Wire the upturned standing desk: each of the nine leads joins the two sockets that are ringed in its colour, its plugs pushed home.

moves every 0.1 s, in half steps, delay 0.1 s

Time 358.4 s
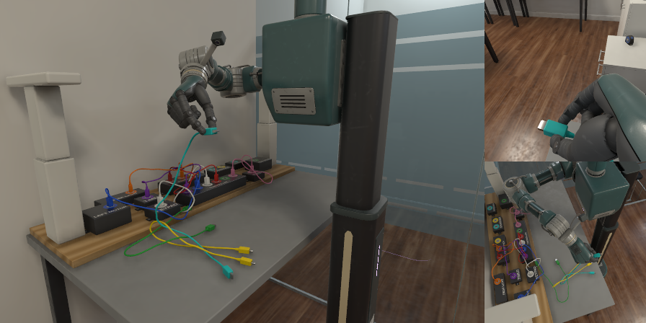C515 R481524402548577458435500424004t516534624i516562625m507544563r490543557l479541552e492499521

R443560550502538501500
R441558549502538501500t501506499i501492498m500500501
R441560549502538501500t501505499i501493498
R445556547502536501500
R465536529502522501500t501507498
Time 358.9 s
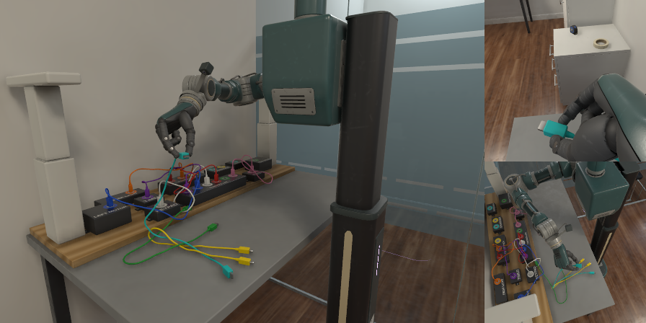C515 R465539415532577444413500451004t516533624i516561625m507544564r490543557l479541552e501507531

hold
R499500497502502501500t501506498
hold
hold
hold
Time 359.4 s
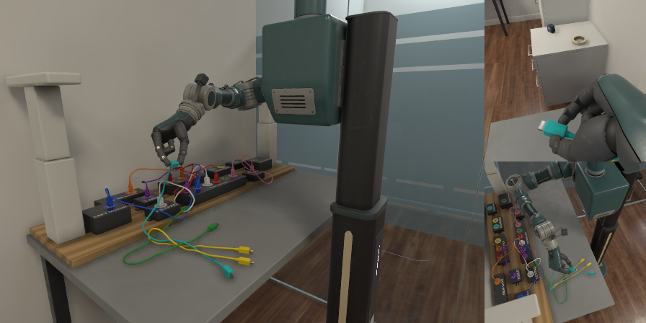C515 R460544419525577442408500460004t517533624i516561625m507544564r490543557l479541552e504510533

hold
B498501504
B491502516
R501500496 B480503534
B470503551
B464503563
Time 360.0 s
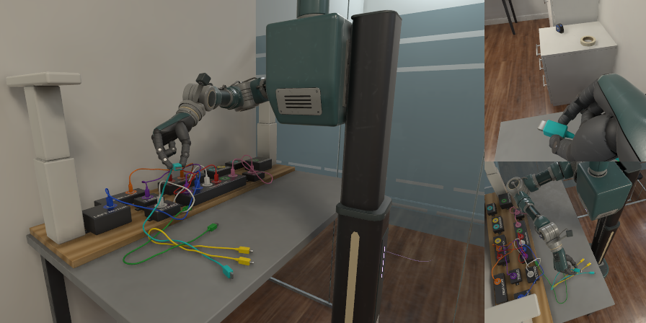C515 R464544410529577444411500454004t517533624i516561625m507544564r490543557l479541552e502510528

B461503568
B461503568
B464503562
B471503552
B480502536
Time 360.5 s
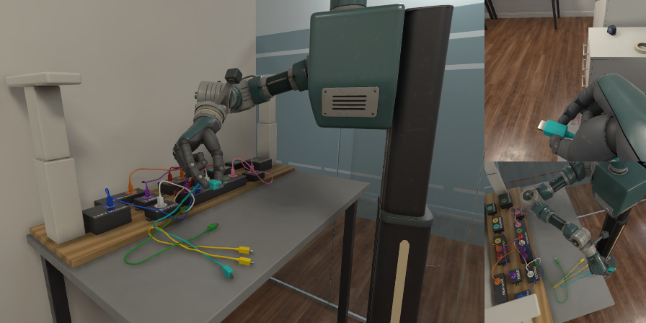C515 R486544380540578451423500436004t517533624i516561625m507544564r490543557l479541552e497510501

B491501518
hold
hold
hold
hold
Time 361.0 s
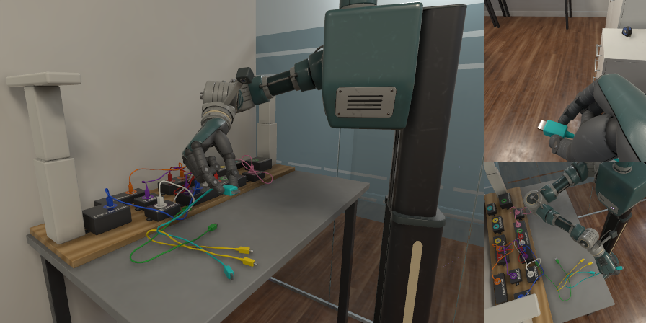C515 R493544373544577454427500431004t517533624i516561625m507544564r490543557l479541552e496510494

hold
hold
hold
hold
hold
R473524511500516500500
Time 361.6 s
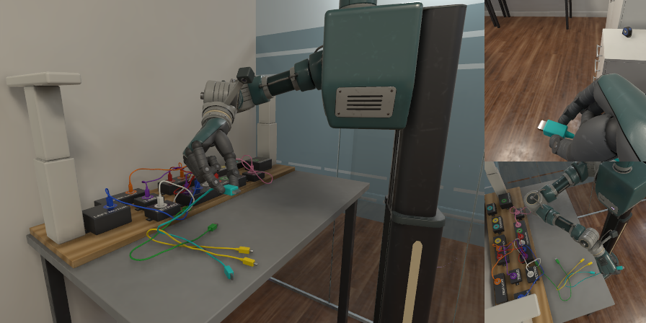C515 R493544372543577454428500431004t517533624i516561625m507544564r490543557l479541552e496510494

R444548522500530500500
R429562529500538500500
R430560527502538501500t500506499
R431560525502540501500t500507498i501492497
R430558524502540501500t500509498i501491497m500501499r500500499l500501499
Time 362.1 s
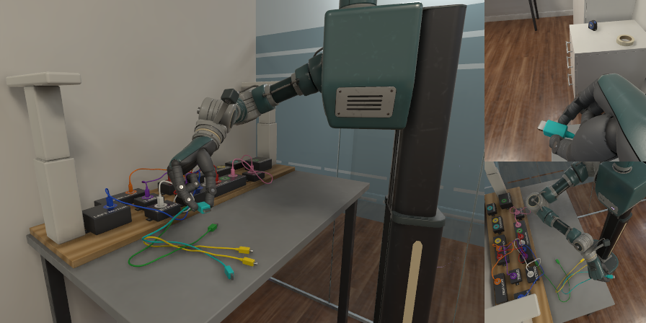C515 R480555377531577445413500450004t517533624i516561625m507544564r490543557l479541552e501520497

R430560524502538501500t501511497i501490497e526550494
R430560524502538501500t501512496i502488496e524546490
R430560524502540501500t501514495i502487495
R431558523502540501500i502486495r500501499
R431558523502538501500m500500499
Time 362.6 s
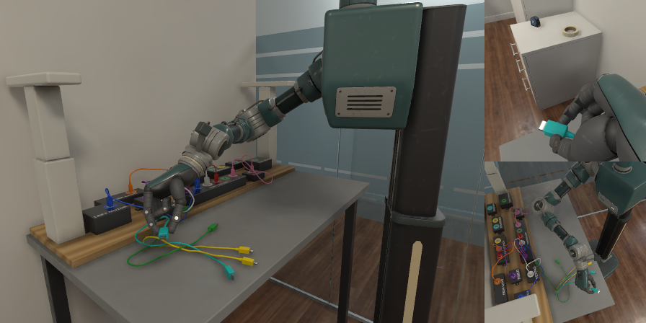C515 R460570384511578438401500483004t516534624i516561625m507545563r490543556l478542551e509534495

R431560523502538501500
R431560523502538501500e516538460
R429558521500540500500e510532454
R432556521500538500500
R437554520502536501500
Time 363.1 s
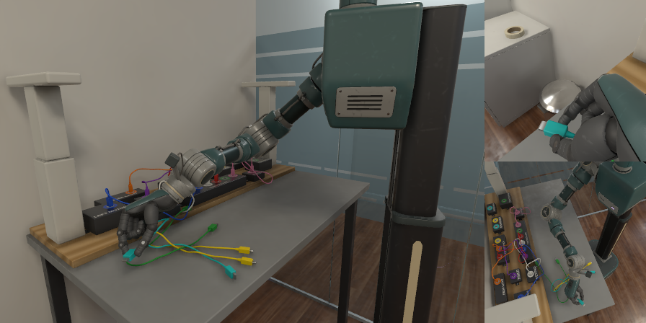C515 R440585390489578439402500517004t516534624i516560625m507545562r490543556l478542551e513545486

R453550516502528501500
R467548509502520501500
R483542503
R496534499e501504484
R503518499t501509498i502490497
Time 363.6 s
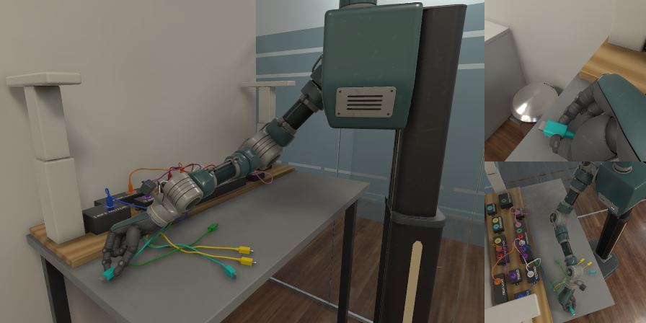C515 R428599394476579443408500538004t516534624i516560625m507545562r490543556l478542551e516550475

Rt500505499i501494499
Rm500500501r500500501
R501500498
Rr500499501l500499501
hold
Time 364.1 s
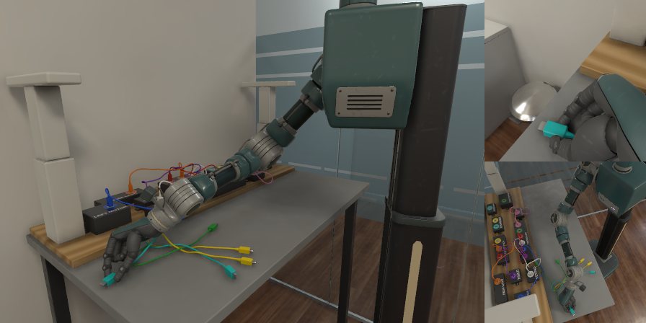C515 R428601394476579443408500538005t516533624i516561625m507545563r490543557l478542551e516550475

Rt500505499i500496499m500500501
Rt500502500i500499500r500501500l500501500
Rt500499500i500501500m500500499l500501499
Rt500499500i500501500m500500499
Rt500498500i500502500
Rt500497500i500502500
Rt500496500i500503500
hold
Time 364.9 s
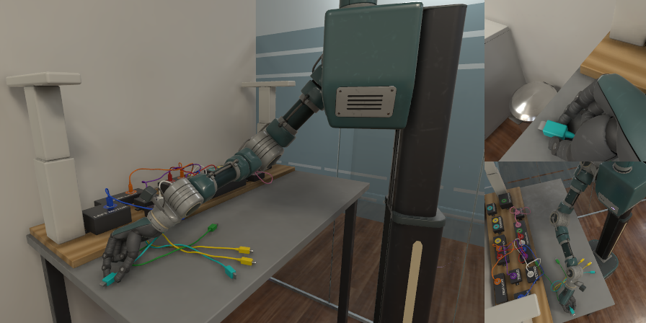C515 R428601394476579443408500538008t517531625i516563626m507545563r490543557l478542551e516550475

Ri500502500
hold
hold
R501498498
R501494498
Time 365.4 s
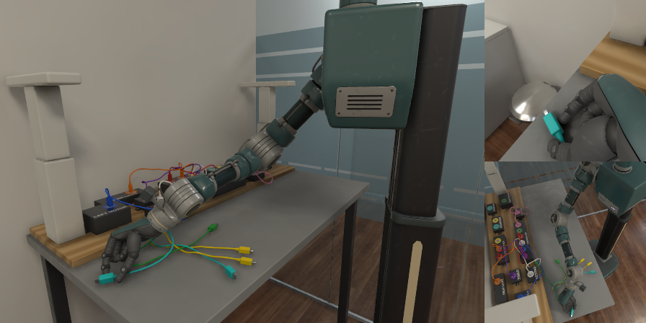C515 R428601394476579443408500538012t517528625i516566625m507545563r490543557l478542551e516550474

R501482498i500499500
R501466498t499500500m500499505r500499502l500500501
R503444499m500499506r500498505l501497503
R507432500501496498500r500499504l501498506e482478526
R519446501504488498500i499500500r500497504l500499503e482474533
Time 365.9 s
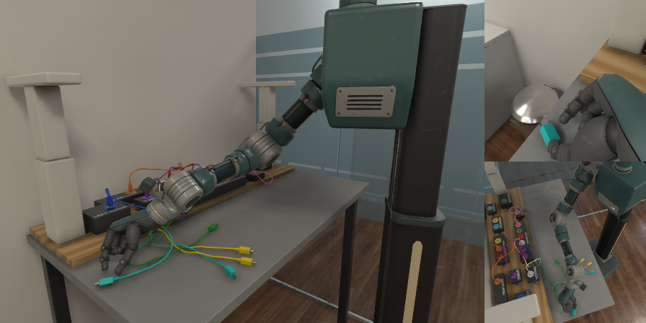C515 R428596394476579443408500538012t516528625i516565625m507544566r490543558l478542552e515549476

R535468502509480497500m499500502r500498504l500500502
R549486503512472496500t499501500l500500502
R559488502512466496500m500500502
R564494503514462497500m500500502r500501501
R564492503514460497500m500500502l500500501e490464546
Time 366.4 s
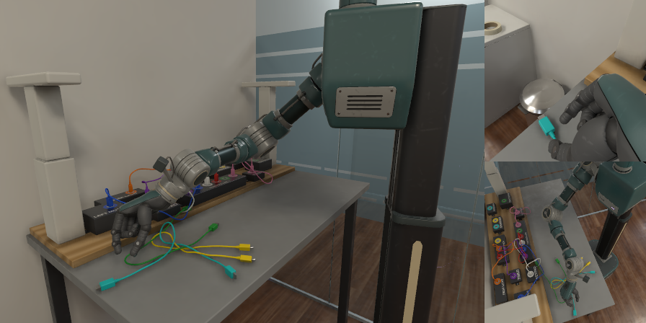C515 R438586395489584446402500520011t515528625i515565626m506544570r490540565l478540558e512544487

R565494501516462499500m500500502e486462541
R565492501514462500500m500500502l501499502
R565494501514462500500m500500502
R565492501514462500500m500500502
R565494501515462503500
